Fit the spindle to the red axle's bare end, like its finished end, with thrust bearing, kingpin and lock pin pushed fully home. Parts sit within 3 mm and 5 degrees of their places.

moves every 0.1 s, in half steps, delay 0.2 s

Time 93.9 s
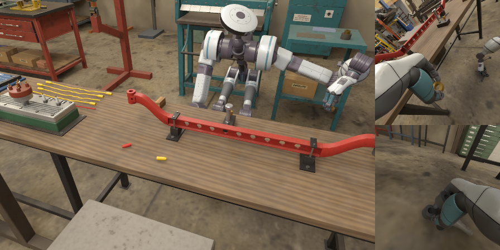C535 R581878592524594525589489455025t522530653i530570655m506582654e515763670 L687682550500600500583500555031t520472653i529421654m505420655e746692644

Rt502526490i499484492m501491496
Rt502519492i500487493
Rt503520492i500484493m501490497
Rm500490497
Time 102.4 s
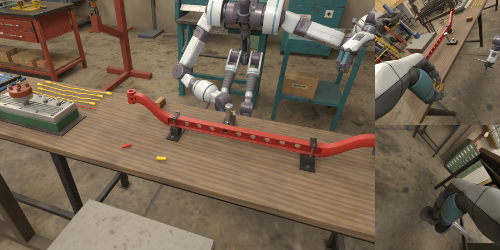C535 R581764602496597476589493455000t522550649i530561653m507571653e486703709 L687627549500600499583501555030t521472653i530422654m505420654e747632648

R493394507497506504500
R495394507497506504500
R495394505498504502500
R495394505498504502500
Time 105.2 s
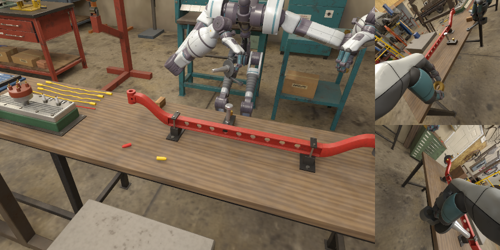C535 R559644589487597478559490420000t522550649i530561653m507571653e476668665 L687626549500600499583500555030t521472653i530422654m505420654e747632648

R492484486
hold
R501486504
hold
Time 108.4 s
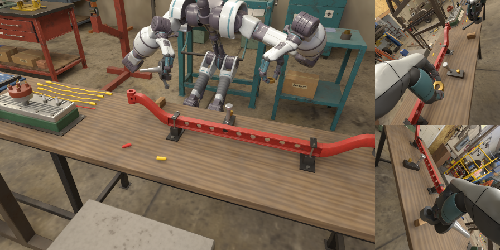C535 R464643580482597481537489408000t522550649i530561653m507571653e401666675 L586626522500600500592500538030t521472653i530422654m505420654e665632607

B527467482
B524469483
B521473485
B519476487
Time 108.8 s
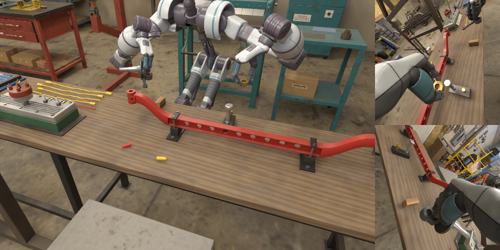C535 R437643583481597482532489406000t522550649i530561653m507571653e380666680 L556627518500600500594500533030t521472653i530422654m505420654e639632598

B516481489
B513485491
B509489493
B506493496
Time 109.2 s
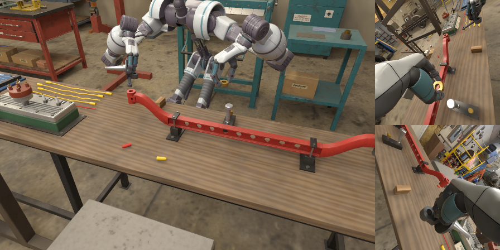C535 R419642586480597483528489405000t522550649i530561653m507571653e366666685 L535626516500600500596500529030t521472653i530422654m505420654e621632593

hold
hold
hold
hold
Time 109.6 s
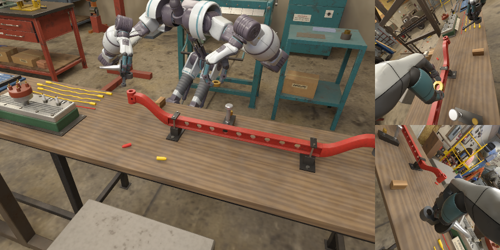C535 R412643587480597483527489404000t522550649i530561653m507571653e361666687 L528626516500600500596500528030t521472653i530422654m505420654e615632592

hold
R500486500
R502488478498506502500
R502492452500514502500
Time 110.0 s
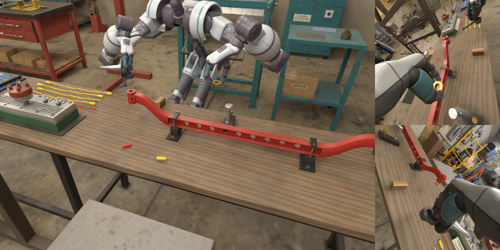C535 R413642586480596483527489404000t522550649i530561653m507571653e361666687 L529627516500600500596500528030t521472653i530422654m505420654e616632592

R501496421499522504500
R501496401499526504500
R500498392499528504500
R500498392499528504500e526458429
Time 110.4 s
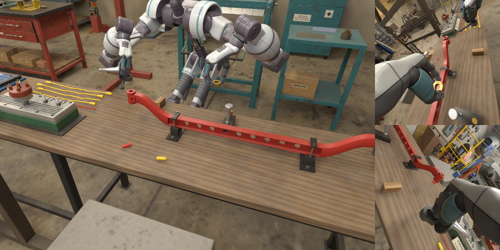C535 R412643577479597485518488402000t522550649i530561653m507571653e364665681 L528626516500600500596500528030t521472653i530422654m505420654e615632592

R500496392499528504500e502426438
R498494392499530504500e500414437
R496494394497530504500e522434433
R499496398497528504500e544458430
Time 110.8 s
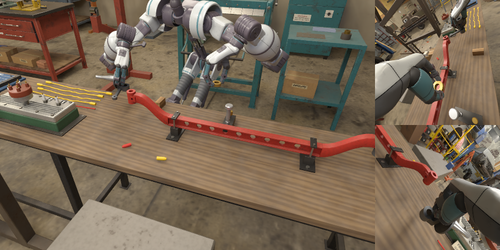C535 R412646555477597490499489401000t522550649i530561653m507571653e370657667 L528627516500600500596500528030t521472653i530422654m505420654e615632592

R500494415497522504500e547470441
R500488437499516506500e536472457
R501486470e518482479
R503482492497504504500e506490491
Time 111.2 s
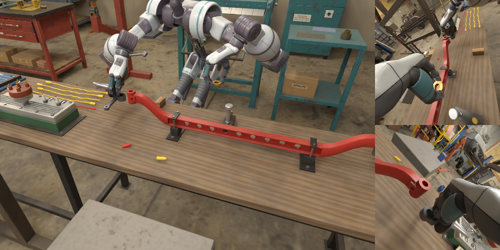C535 R410649534475597494480489403000t522550649i530561653m507571653e377648653 L528627515500600500596500528030t521472653i530422654m505420654e615632592

Re498494500
R503482505
R506484503
R518488499499498504500
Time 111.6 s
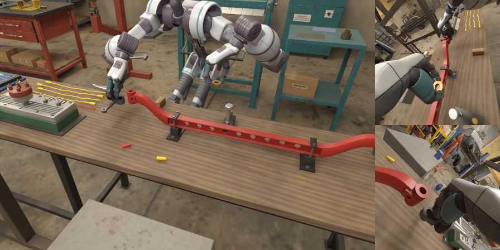C535 R410649530474597494476488404000t522550649i530561653m507571653e380646651 L528627516500600500596500528030t521472653i530422654m505420654e615632592

R533494497495496505500
R537494496
R529490497e509496493
R517490497e505492495
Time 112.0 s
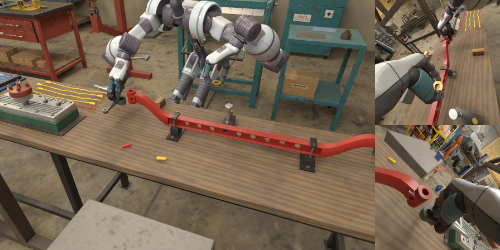C535 R413650529474596492477486404000t522550649i530561653m507571653e381647650 L528627516500600500596500528030t521472653i530422654m505420654e615632592

R510492500500500502500e505498497
R508492501500500500500e504502499
R510488500500500498500e502500500 Li498522492m502513496
R510486500500500498500e502498498
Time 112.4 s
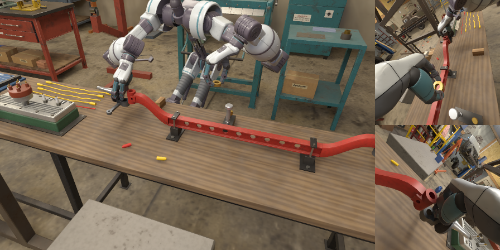C535 R416651528473596491477484404000t522550649i530561653m507571653e382648650 L528627516500600500596500528030t521472653i530422654m505420654e615632592

R512486500500500498500e502498498
R514486500498500498500e502498498
R514486500498500498500e505498497 Lt504462487i501521492m500513495
R514486500501500496500e505498497
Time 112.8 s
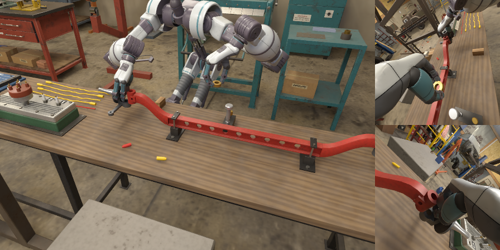C535 R418651527476597489477484404000t522550649i530561653m507571653e383649650 L528627516500600500596500528031t521472653i528421654m507420655e615632592

R512484500500500498500e505498497
R508484501500500500500e500494498
Re498494498
hold
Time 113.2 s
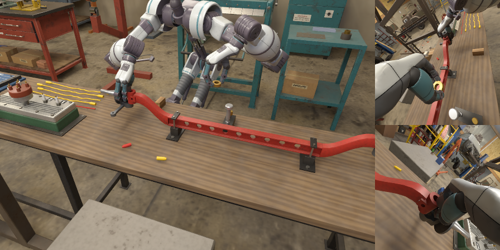C535 R421652526480597488477484404000t522550649i530561653m507571653e384651649 L528627516500600500596500528031t521471653i529421654m507419655e615632592

hold
R504484503
hold
R502496502502500500500t502513496i499490496m500496499
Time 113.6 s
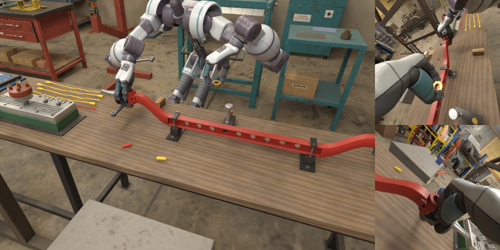C535 R421652526481597488477483404000t522550649i530561653m507571653e384651650 L528627516500600500596500528031t521471653i529421654m507419655e615632592

Rt499500500i500499500m500499500
Rt500499500i500501500m500501500
hold
Rt498500500i500499499m500502500
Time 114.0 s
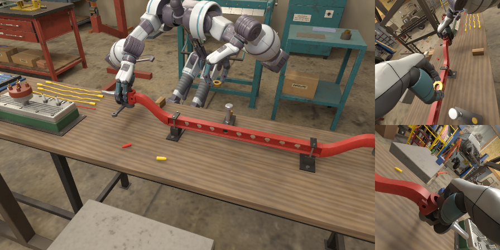C535 R421652526482598488477483404000t524549650i530564654m507571653e385651650 L529626516500600500596500528031t521471653i529421654m507419655e615632592

Rt498499500i500500499m500502500
Rt497495500i500504499m500505500
R500498502t496486502i500516501m500509501
Rt496478503i500521501m499513501
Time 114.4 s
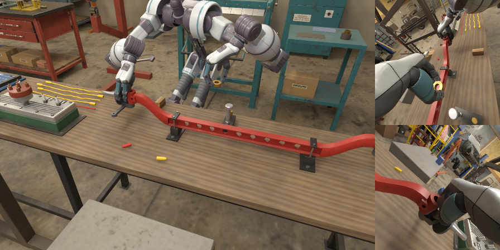C535 R421652526481597488477483404001t524547650i530565654m507573653e384651649 L529626516500600500596500528031t521471653i529421654m507419655e615632592

Rt496473503i500520501m499514501
Rt496472501i499513500m499511500
Rt495477500m500506500
Rt496485499m500502500
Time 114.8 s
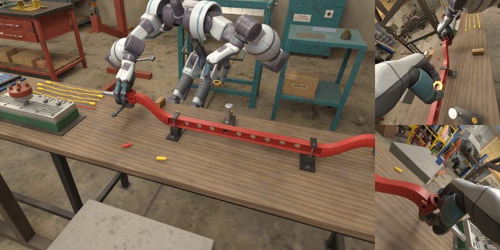C535 R422651526480597488477483404040t523527653i530586654m506588654e385650649 L529626516500600500596500528031t521471653i529421654m507419655e615632592

Rt500503500 Lt503463488i500522492m501514494
Rt502512501i500501500
Rt502515501
hold
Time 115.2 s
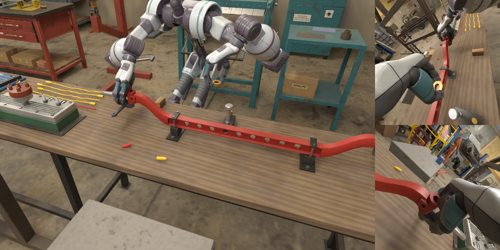C535 R421651527481597488477484404059t519512652i530591654m506591654e385650649 L528626516500600500596500528031t521471653i529421654m507419655e615632592

Rt501506500
Rt501506500
hold
Rt500506499
hold
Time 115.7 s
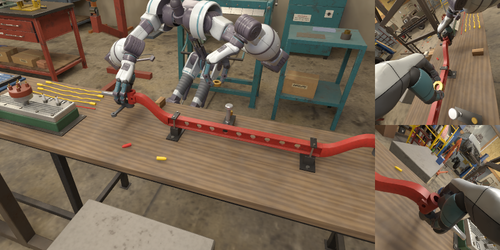C535 R421651527481597488477484404049t521522653i530591654m506592654e385650649 L529626516500600500596500528031t521471653i529421654m507419655e615632592

R502486500t499500499i500504500m500504500
R506460503t499498500
R507432509500500498500t499496500e494462485
R501412516503502494500t500496500
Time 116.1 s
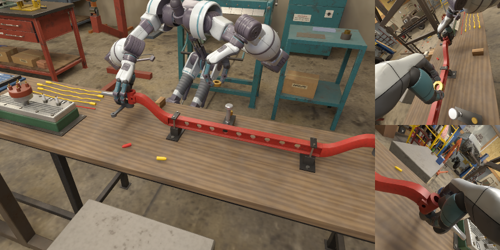C535 R421651527481597489477484404046t522526653i530592654m506592654e385650649 L529626516500600500596500528031t521471653i529421654m507419655e615632592

R472424524506504487500t500497500e481458495
R433462527510508475500e452464520
R400504530513510470500t500504500i500497500m500497500e434480544
R389526532511510473500t500508500i500494500m500493500e423484558
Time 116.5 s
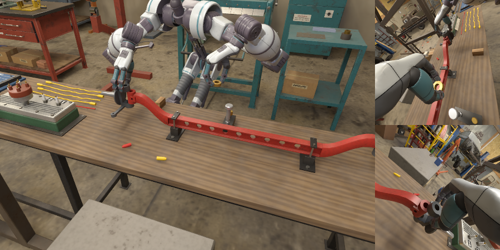C535 R421635530485598490475487404053t522522653i530595654m506595654e383642646 L529626516500600500596500528031t521471653i529421654m507419655e615632592

R403544532507506481500t500511500i500490500m500490500e435504560
R422560527t500502500i500499500m500499500e454526557
R450572520t501512498i500492499m500497499e476542545
R476568508t500499500i500499500m500498500e491538531
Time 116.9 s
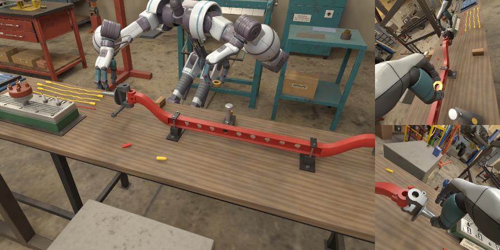C535 R401639536501600498468498405041t522528653i530590654m506589654e369639657 L528626516500600500596500528031t521471653i529421654m507419655e615632592

R496550501t500502500i500496500m500496500
R502524500t499498501i500499501m500496501
Rt501510498i500493499m500498499
R500498500t500499500i501500500m500499500
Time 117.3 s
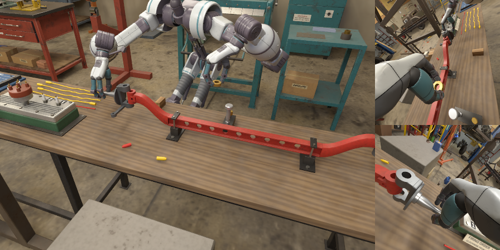C535 R395652539503600499468499405033t522532652i530585654m506586654e366646663 L529626516500600500596500528031t521471653i529421654m507419655e615632592

Rt500501500i500498500m500499500
R500500500500502500500i500499501m500497501
R504502503500506500500t500501501i500496500m500496500
R504502503498506500500t500502501i500495500m500495500
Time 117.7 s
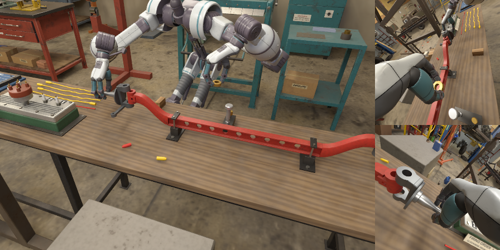C535 R395653539503600498468499405029t522534652i530583654m506584654e366647664 L529626516500600500596500528031t521471653i529421654m507419655e615632592

Rt500503501i500495500m500495500
Rt500504500i500495500m500495500
Rt500505500i500495500m500495500
Rt499505500i500495500m500495500
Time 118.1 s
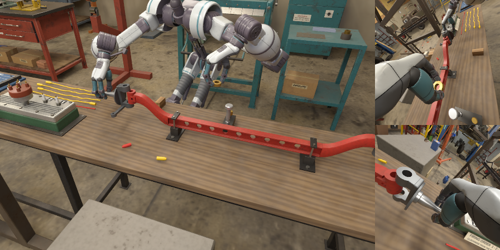C535 R395653539503600497465499406022t522536653i530578655m506579654e366648664 L529626516500600500596500528031t521471653i529421654m507419655e615632592

Rt499505500i500495500m500495500
Rt499500500i500499500m500498500
Rt501513496i500492497m500496498
Rt503527490i499484493m500493496
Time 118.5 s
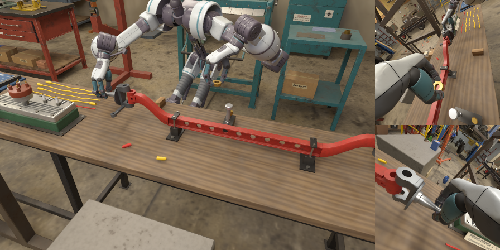C535 R395653539503600497465499406013t521540654i530573655m506573655e366648664 L529626516500600500596500528031t521471653i529421654m507419655e615632592

Rt505536484i499478490m501489494
Rt504534485
Rt504533486i500478491m501489495
R500494500
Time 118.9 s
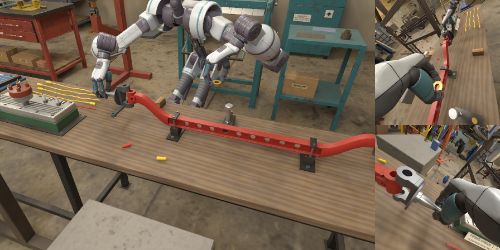C535 R395654539503600498465499406008t521544652i529571654m506572654e366648664 L529626516500600500596500528031t521471653i529421654m507419655e615632592

R502488500502500502500t504523490i500479491m500492497
R502486500503498507500t503521491i499479490m500495498
R504484499503498509500
R504486499503498509500
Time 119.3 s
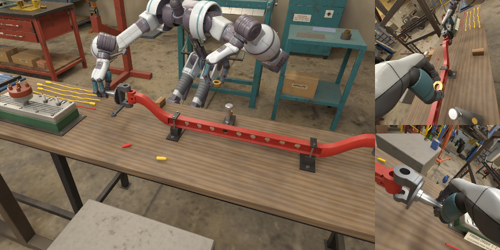C535 R395653539502600499465499407000t523553649i531567653m507565651e367647664 L528626516500600500596500528031t521471653i529421654m507419655e615632592

R506484499501498506500
R506482501501496506500t501523490i493481492m500497499
R504482501501496508500
R504482501503496509500
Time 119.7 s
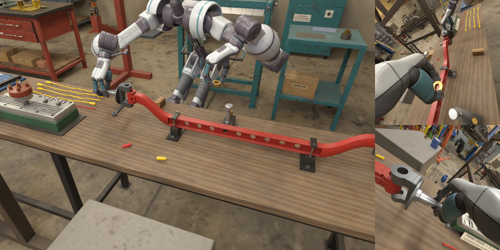C535 R395652538497600500465499407000t524553650i537565652m507563650e367645662 L528626516500600500596500528031t521471653i529421654m507419655e615632592

R506484499503496507500
R510484500501496504500t502523489i490481490
R517482497499496504500
R523482496t504524490i492479490m500496499
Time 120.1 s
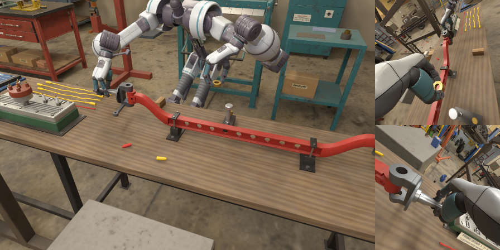C535 R395651538492600503465500406000t523553650i538564652m506563651e367642660 L528627516500600500596500528031t521471653i529421654m507419655e615632592

R525482494t505525489i498482492m500495498 Lm499515493
R523484496
R523484496t506526488i498480491
hold
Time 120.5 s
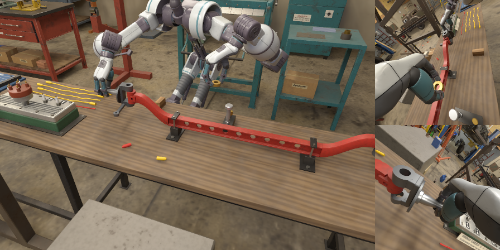C535 R396651538491600503465500406000t519554650i533565653m506563652e369642659 L528626516500600500596500528031t521471653i529421654m506420655e615632592

hold
hold
R514478498t504514495i501489496m500497499
R514474498t501500500i501499500m500499500
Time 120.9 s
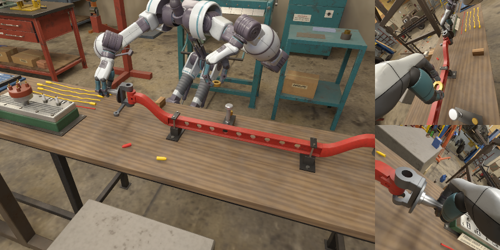C535 R398651537491600503466500406000t518554650i527566653m506563652e369642658 L528626516500600500596500528031t521471653i528421654m505420655e615632592

R514474498i501500500m500501500
Rt500500499
Ri501498499m500499498
Rt501503498i501498498m501497497
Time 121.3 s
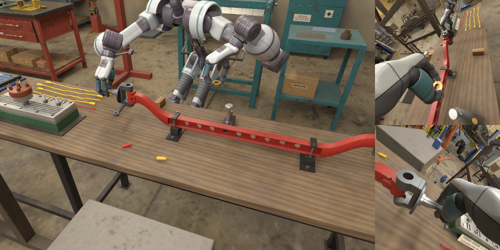C535 R399650537491600503466500406000t518549651i528570654m505567654e369641657 L528627516500600500596500528031t521471653i528421654m505420655e616632592

R506486501t501499499i501501498m501501497
Rt503491501i501507499m501509499 Lt502463488
Rt504484502i501513500m500513499
Rt504483502i501514500m500513498
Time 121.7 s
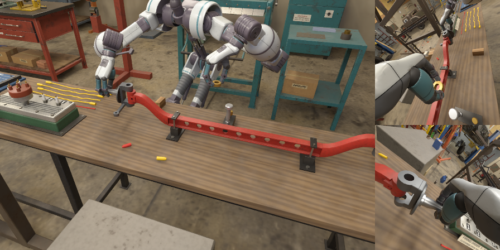C535 R399649537491600503467500406006t518546651i529573654m506572654e370641657 L528627516500600500596500528031t521471653i528421654m505420655e616632592

Rt502490501i500508501m500508500
Rt500497500i500502501m500503501
R493508503499500496500t500502500i500498500m500499501
R489512506497502491500i500498500m500498501
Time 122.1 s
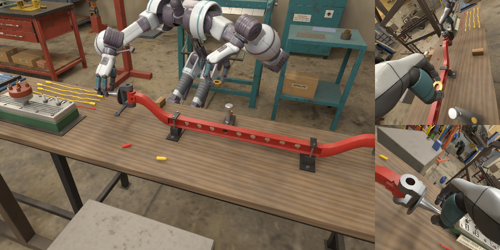C535 R400648537490600502467499406037t522529653i530587654m506586653e370640657 L529626516500600500596500528031t521471653i528421654m505420655e616632592

R486514508497502491500t500502500
R488514508497502491500
R488512508497502491500
R486514508498502489500
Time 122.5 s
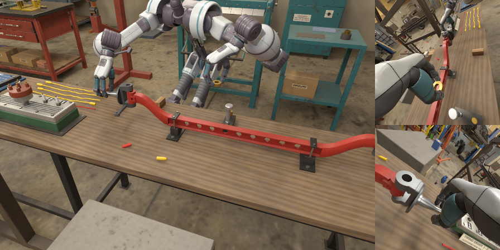C535 R398650538495600501466499406033t522532653i530585654m506585655e369643659 L529626516500600500596500528031t521471653i528421654m505420655e615632592

R487514506498502489500
R489512506497500491500
R493506505499500496500
hold
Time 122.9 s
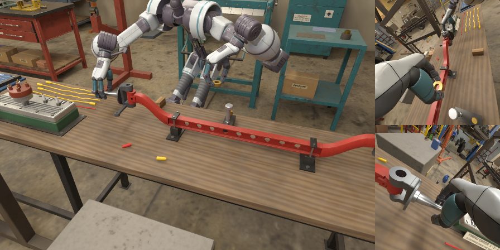C535 R396653539502600499464500407032t522532653i530585654m506584655e367647662 L529626516500600500596500528031t521471653i528421654m505420655e615632592

hold
hold
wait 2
R500502498 Lt501463488
R501502496
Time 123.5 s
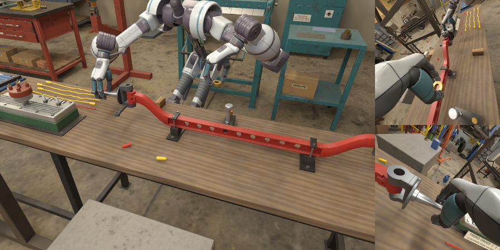C535 R395653540503600499465500406032t522532653i530585654m506584655e367648664 L529626516500600500596500528031t521471653i528421654m505420655e615632592

hold
hold
hold
R502496498498498500500
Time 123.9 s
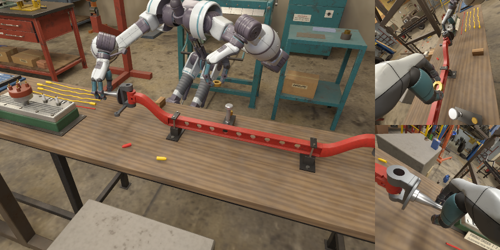C535 R395653539503600499465500406032t522532653i530585654m506584655e367648663 L529626516500600500596500528031t519471653i528421654m505419655e615632592

R505496497498494502500e494492501
R505494497497492504500
R505494495499492504500
R505494495497494504500 Lt504464489
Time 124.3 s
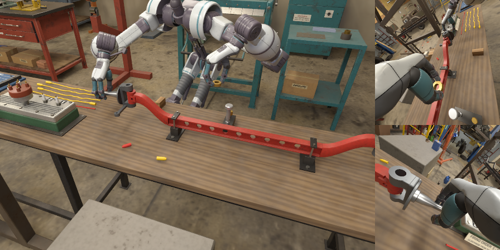C535 R396653539503600498467499406032t522532653i530585654m506584655e367648663 L529626516500600500596500528031t519471653i528421654m505419655e615632592

R505494495497494504500i500499500m500498500
R505494497497494504500t500504500i500496500m500495500
R505494495499494504500i500496500m500495500
R505498497500496502500i500496500m500495500
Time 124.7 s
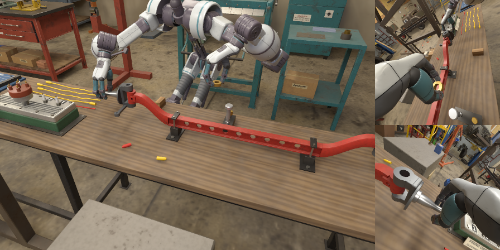C535 R396652538500600497472497404032t522532653i530584654m506583655e366646663 L529626516500600500596500528031t519471653i528421654m505419655e615632592

Rt499503500i500496500m500495500
Rt499503500i500496500m500495500
Rt500503500i500495500m500495500
Rt500504500i500495500m500495500
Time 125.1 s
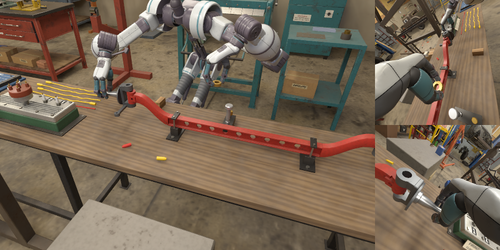C535 R397651537499600496474496404021t522536653i530579654m506577655e366646663 L529626516500600500596500528031t519471653i528421654m505419655e615632592

Rt500504500i500495500m500500499
Rt500499500i500495500 Lt505463488
Rt500501500i500499500m500498500
Rt501511497i500494498m500494499
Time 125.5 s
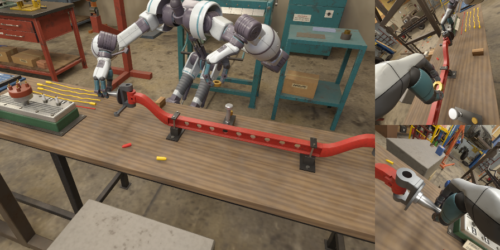C535 R397651537499600496474496404015t521539653i530574655m506574655e366646663 L529626516500600500596500528031t519471653i528421654m505419655e615632592

Rt502522493i500488495m500491497
Rt503529490i499483493m500490496
R500498500t503527490
Rm501490496
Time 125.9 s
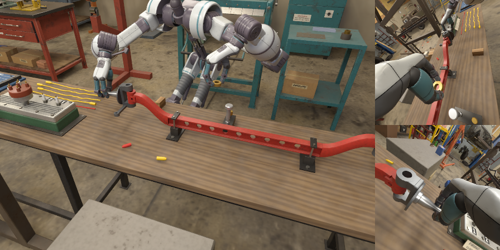C535 R397652537499600496474496404011t521540653i530572654m506572654e366646663 L529626516500600500596500528031t520471653i528421654m505419655e615632592

hold
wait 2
R498494502500502502500
R498494502502504502500
R500492502504504503500
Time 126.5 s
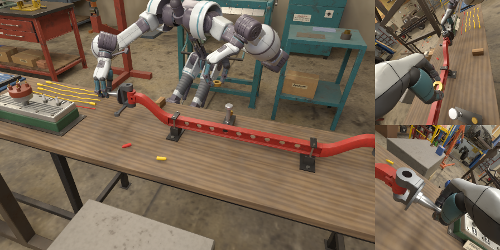C535 R397652537499600496474496404010t521541653i529572654m506572655e366646663 L529626516500600500596500528031t520471653i528421654m505419655e615632592

R500492500504506503500
R500492500501506504500
R500492500501506504500
R500492500501506504500
